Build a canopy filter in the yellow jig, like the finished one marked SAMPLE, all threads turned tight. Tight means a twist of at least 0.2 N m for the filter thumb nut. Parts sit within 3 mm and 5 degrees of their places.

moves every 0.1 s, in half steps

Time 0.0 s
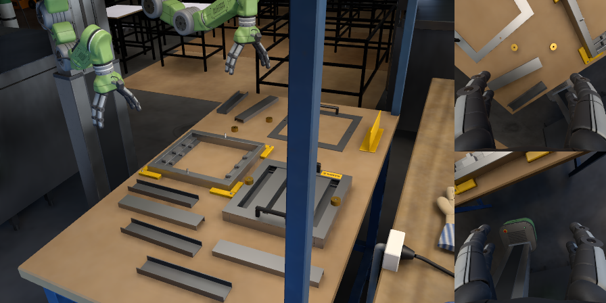C530 R404641571508600500430505429126t518426647i518574647m482574647r482426647e356606629 L516623623498600496409497459126t518574647i518426647m482426647r482574647e461589670

R498498501 L498498501
hold
Re503510495
hold
hold
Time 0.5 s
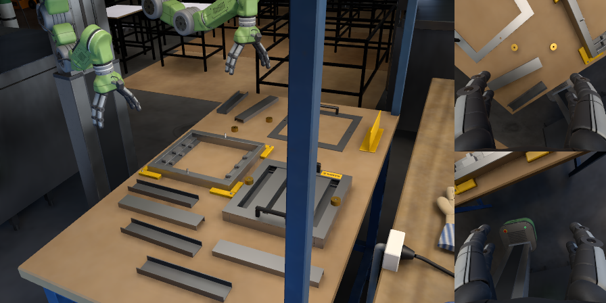C530 R404641571508600500430505429126t518426647i518574647m482574647r482426647e356607628 L516624623498600496409497459126t518574647i518426647m482426647r482574647e461590670

hold
L497498503
hold
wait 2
B503497501
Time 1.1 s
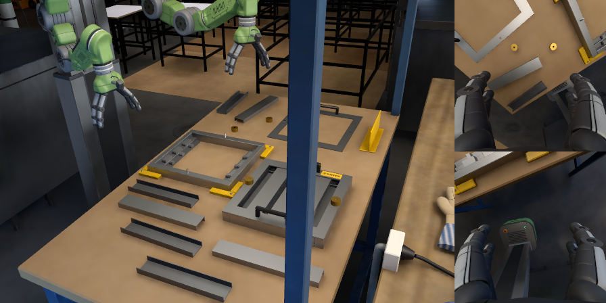C530 R404641571508600500430505429126t518426647i518574647m482574647r482426647e356607628 L516624623498600496409497459126t518574647i518426647m482426647r482574647e461589670

B509492502
B518485503
B526478505
B533471507
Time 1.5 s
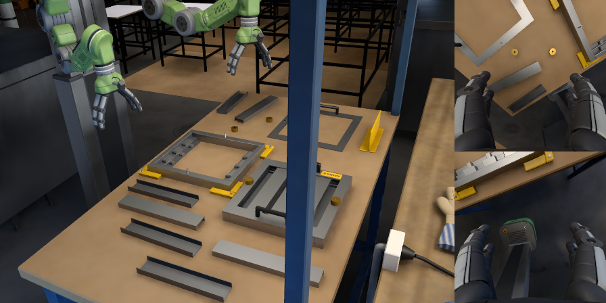C530 R407641564508600499431505428126t518426647i518574647m482574647r482426647e359607620 L519623618498600495409497458126t518574647i518426647m482426647r482574647e464589663

B539465508
B545461509
B549458510
R498500501 B551456510
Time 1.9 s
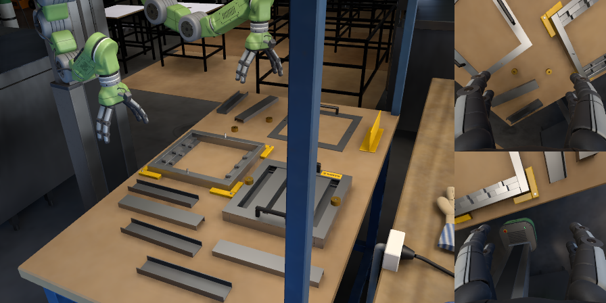C530 R417641541508600500432505427126t518426647i518574647m482574647r482426647e367607597 L527623597498600496410497456126t518574647i518426647m482426647r482574647e470589643

B553454510
B554453511
B553454511
B551456510
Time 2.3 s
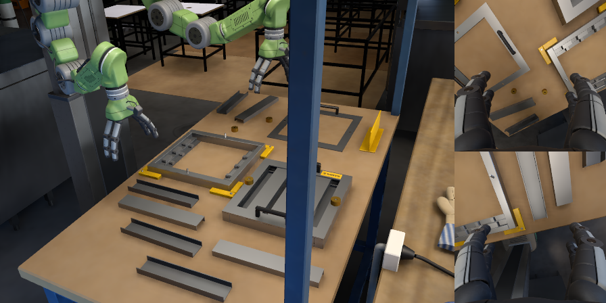C530 R429641515508600500435505424126t518426647i518574647m482574647r482426647e377607569 L537624574498600496412497453126t518574647i518426647m482426647r482574647e479589618

B548459509
B543463509
B537467508
B530473506
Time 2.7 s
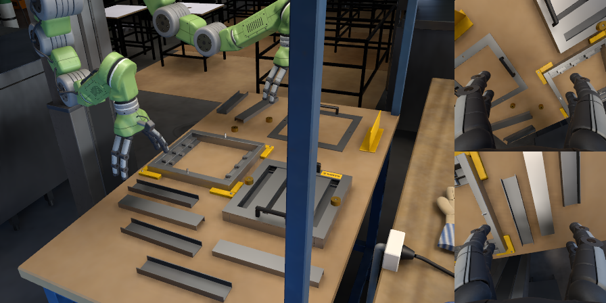C530 R440642492508600501437506423126t518426647i518574647m482574647r482426647e386607546 L546624555499600496413497451126t518574647i518426647m482426647r482574647e487589598

B523480504
B515487503
B507493502
hold
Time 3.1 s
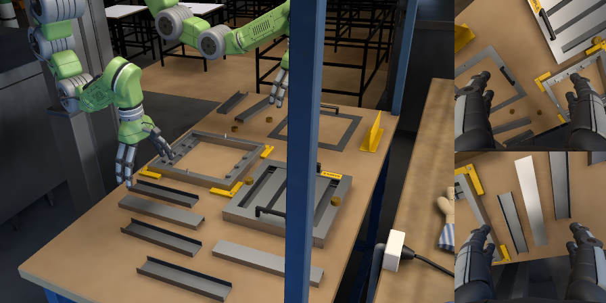C530 R444642484508600501437506422126t518426647i518574647m482574647r482426647e389607537 L550624547499600496413497450126t518574647i518426647m482426647r482574647e490589590

hold
hold
hold
hold
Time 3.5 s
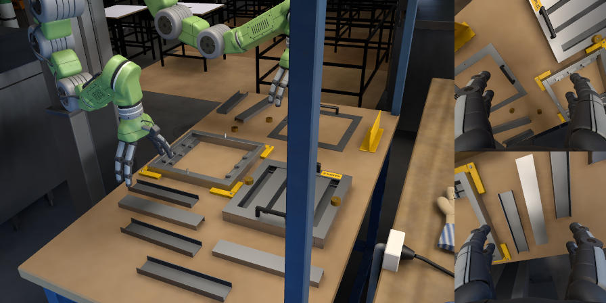C530 R443641485508600500437505422126t518426647i518574647m482574647r482426647e390607537 L549623549499600496414497450126t518574647i518426647m482426647r482574647e490589590

hold
hold
hold
hold
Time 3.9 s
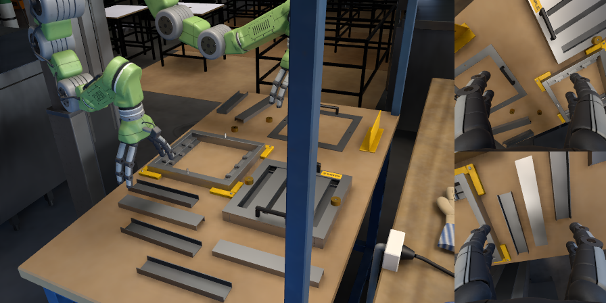C530 R444642485508600501437505422126t518426647i518574647m482574647r482426647e390607537 L550624548499600496414497450126t518574647i518426647m482426647r482574647e490589590

hold
R502498499499506498500t500504500i500496500m500496500r500504500 L492504499499504498500t500495500i500505500m500505500r500495500
R506496492499514498500t500510500i500490500m500490500r500510500 L485510495499510496500t500490500i500510500m500510500r500490500
R511498488497524497500t500512500i500489500m500489500r500511500e506500492 L471516491496518493500t500488500i500512500m500512500r500488500
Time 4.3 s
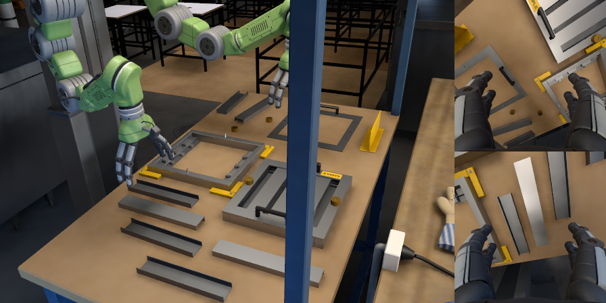C530 R444641484508600500434505425122t518431647i518569647m482569647r482431647e390608537 L548625548500600495412498453122t518569647i518431647m482431647r482569647e489591590

R514500482496534495500t500510500i500489500m500489500r500511500e506498492 L460516488494526487500t500490500i500511500m500511500r500489500
R516500478495546494500t500507500i500489500m500489500r500511500e508502491 L447516483491536481500t500493500i500511500m500511500r500489500e474530504
R520500474493554492500t500505500i500489500m500489500r500511500 L439518479490542477500t500495500i500511500m500511500r500489500
R525502470494562490500t500505500i500489500m500489500r500511500 L427522474488550471500t500495500i500511500m500511500r500489500
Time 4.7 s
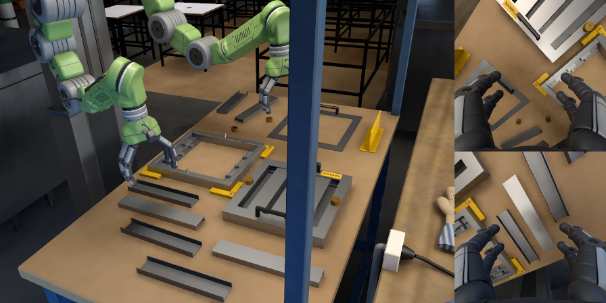C530 R447641480510599495417506444099t518441647i518557647m482557647r482443647e392608535 L541627544508599490404505471099t518558647i518443647m482443647r482557647e478601592

R525506468494566487500t500506500i500489500m500489500r500511500 L417526472487556467500t500494500i500511500m500511500r500489500
R522504465495570483500t500507500i500489500m500489500r500511500 L413522468488560465500t500493500i500511500m500511500r500489500
R521504466497570481500t500508500i500489500m500489500r500511500 L410524467489560467500t500492500i500511500m500511500r500489500
R518504466497570481500t500509500i500489500m500489500r500511500 L406522466493562468500t500491500i500512500m500512500r500488500
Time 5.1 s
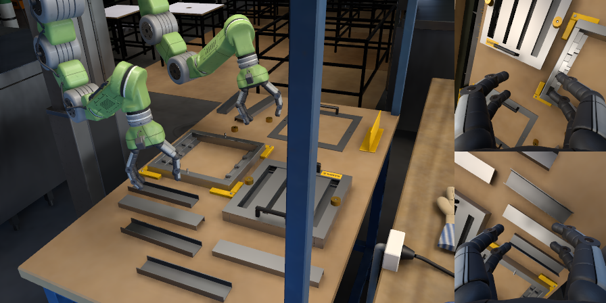C530 R453642473516598485402514488079t518449647i518544647m482544647r482456647e395614532 L524632537525594475404528509079t518551647i518457647m482457647r482543647e459614601

R513504467498570480500t500509500i500488500m500488500r500512500 L404522464496564471500t500491500i500512500m500512500r500488500
R509504468501570480500t500509500i500488500m500488500r500512500 L403522463500568473500t500491500i500512500m500512500r500488500
R503504468503570479500t500509500i500487500m500487500r500513500 L402522461504568478500t500491500i500512500m500512500r500488500
R501504467503568479500t500512500i500487500m500487500r500513500 L402522461511568482500t500488500i500513500m500513500r500487500
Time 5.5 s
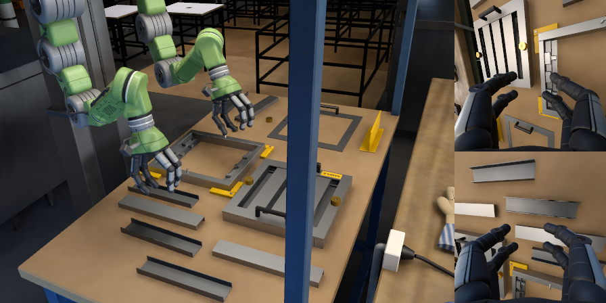C530 R456644464520595476413528541051t518462647i518528647m482528647r482472647e396618530 L502638528528587460430547554051t518538647i518472647m482472647r482528647e447620609

R495504467504568478500t500512499i500487499m500487499r500513499 L403522460517568485500t500488500i500513500m500513500r500487500
R489504470507568478500t500513499i500494499m500494499r500506499 L405522459520568490500t500487500i500506500m500506500r500494500
R484502469507570478500t500513500i500494500m500494500r500506500 L406520460526566493500t500487500i500505500m500505500r500495500
R479504470508570479500t500512500i500497500m500497500r500503500 L409520460529564496500t500495499i500503499m500503499r500497499
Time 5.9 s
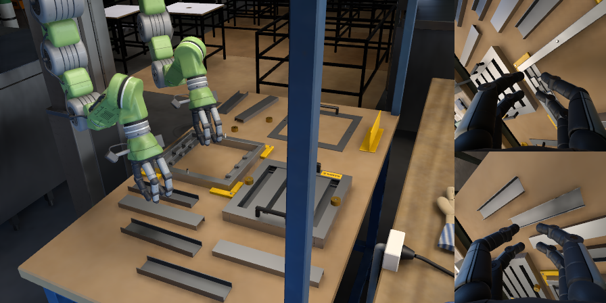C530 R454645457521593470448537577024t518477646i518518646m482518646r482482646e396620529 L482643519517591463468541586024t518523647i518482647m482482647r482518647e444619606

R476504470507568478500t500502499i500493498m500493498r500507498 L410520462533564498500t500493497i500514495m500514495r500486495
R472504471507568478500t500510496i500482493m500482493r500518493 L414520463534562499500t500497500i500501500m500501500r500499500
R468504472506568476500t500502499i500497499m500497499r500503499 L420520464533560501500t500497500i500504499m500504499r500496499
R465504472507566475500t500509498i500492497m500492497r500508497 L430522469531554502500t500490497i500511495m500511495r500489495
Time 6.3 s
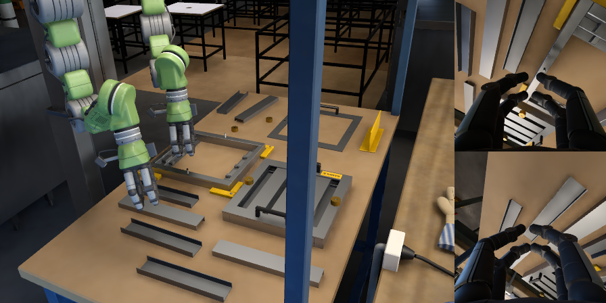C530 R449646450520591465497536593002t518487644i518505643m482507643r482493643e395621529 L464647511505598481510518598013t518517646i518488646m482488646r482512646e444614593

R463506474506562473500t500497502i500510504m500508503r500492503 L437522473527548503500t500498500i500497501m500497501r500503501
R466506477504556475500t500498502 L446524478521540503500t500500501i500494502m500494502r500506502
R469508482503550479500 L456526483517532501500
R474508488503542482500 L469528490511524501500
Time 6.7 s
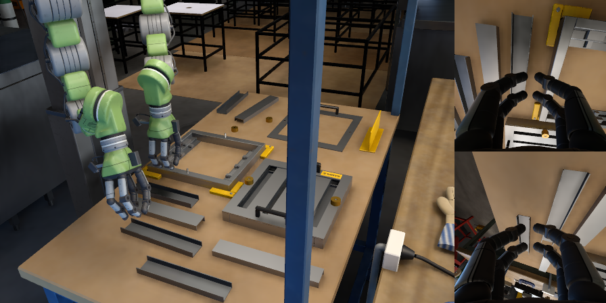C530 R442647445521589461536530588011t518485646i518513646m482513646r482487646e393622531 L454652507501600496537504593010t518514646i518488646m482488646r482512646e442609582

R478508490502532485500 L479530494506516500500
R486510493501522489500 L489526499
R490512495499514493500 L496520501
R494508500500508497500 L500512503
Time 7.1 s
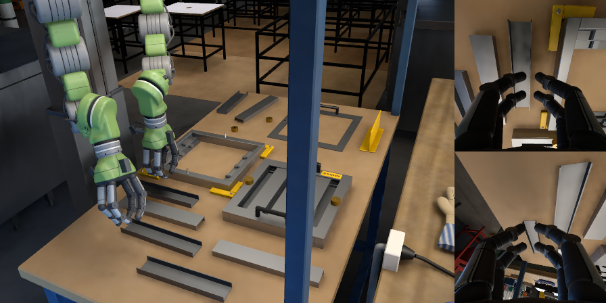C530 R439650442522588457557524578014t518485646i518515647m482514646r482486646e392623533 L450658505500600501546499589014t518515646i518486646m482486646r482514646e441609581

L500506503
R500498503500500500500
hold
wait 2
L500500503
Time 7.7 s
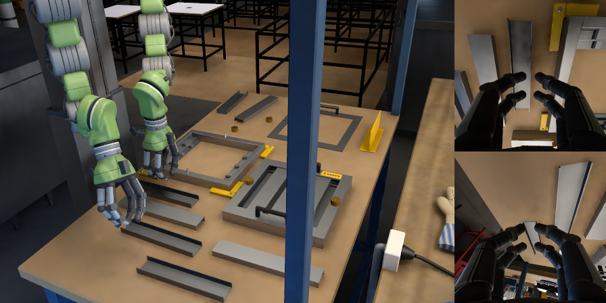C530 R438651442521588458558523578014t518485646i518515647m482514646r482486646e392623533 L450659505500600500545500589014t518515646i518486646m482486646r482514646e441609581

hold
R498496504
hold
hold
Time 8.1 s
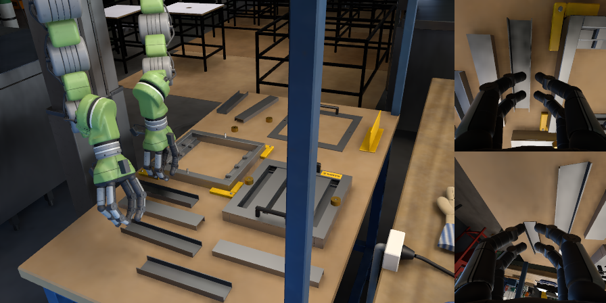C530 R438650443521588458558523578014t518485646i518515647m482514646r482486646e392623533 L450660505500600500545500589014t518515646i518486646m482486646r482514646e441610581

hold
L498514501
L500530500
L501538502
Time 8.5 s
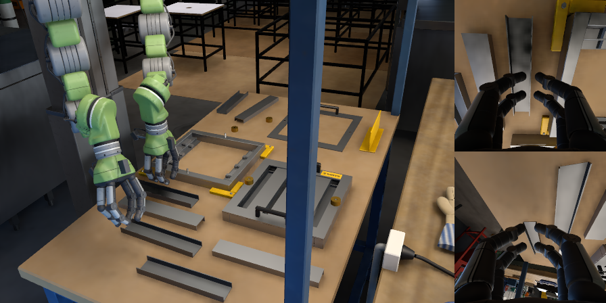C530 R438650443521588458558523578014t518485646i518515647m482514646r482486646e392623533 L450664505500600500545500589014t518515646i518486646m482486646r482514646e441610581

L501538502
L500532503
L500524503
L498516504
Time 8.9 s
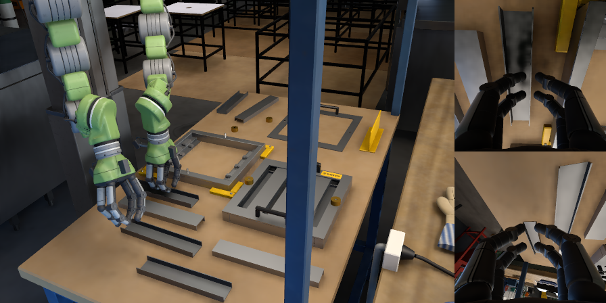C530 R438650443521588458558523578014t518485646i518515647m482514646r482486646e392623533 L450670505500600500545500589014t518515646i518486646m482486646r482514646e442611581

L500510503
hold
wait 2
Lt500495500i500504500m500504500r500496500
hold
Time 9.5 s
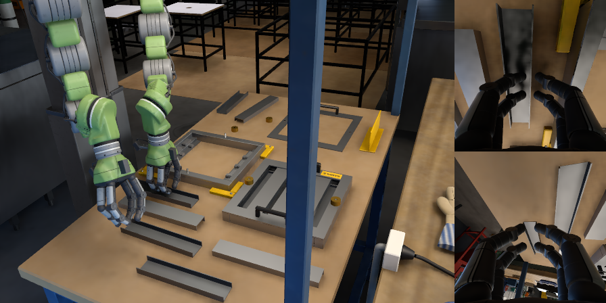C530 R438650443521588458558523578014t518485646i518515647m482514646r482486646e392623533 L450671505500600500545500589013t518515646i518486646m482486646r482514646e442612582

Lt500495500i500504500m500504500r500496500
Lt500495500i500505500m500505500r500495500
Lt500495500
Lt500495500i500505500m500505500r500495500
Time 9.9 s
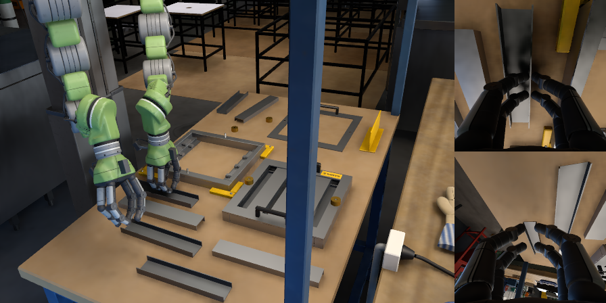C530 R438650443521588458558523578014t518485646i518515647m482514646r482486646e392623533 L450671505500600500545500589002t518508647i518491646m482491646r482509646e442612582

Lt500499500i500503500m500503500r500498500
Lt500490495i500515493m500515493r500486493
Lt500481488i500528482m500528482r500473483
Lt500474482i500537473m500536474r500464474
